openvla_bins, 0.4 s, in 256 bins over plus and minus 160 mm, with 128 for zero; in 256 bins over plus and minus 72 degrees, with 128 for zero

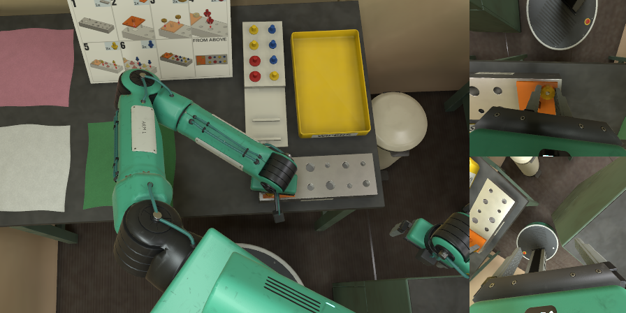R 410 203 1113, 0 26 97, 82 55 -15, 110. L 96 91 1326, 0 26 96, -99 -10 3, 27. Base. Camera 2221, 0 -26 -97

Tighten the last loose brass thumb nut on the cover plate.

128 128 128 128 128 128 255 128 129 128 128 130 135 1 128 128 128
